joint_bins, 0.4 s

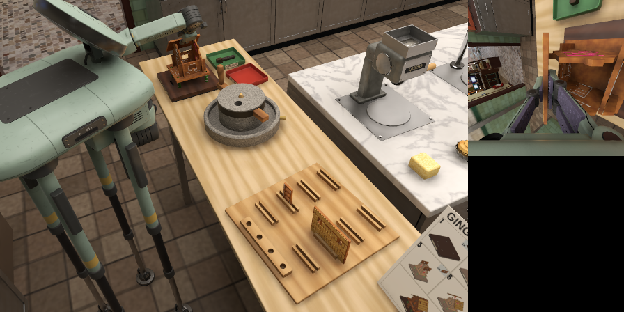R joints -75 109 75 101 114 102 3, 735 331 212, 28 65 -71, -28 -65 -71, 6. Torso joints 618. Base. Camera -289 -984 1045, 51 52 -69, 68 -73 -5

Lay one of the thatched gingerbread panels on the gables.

128 127 129 133 128 129 123 0 128 128 128 128
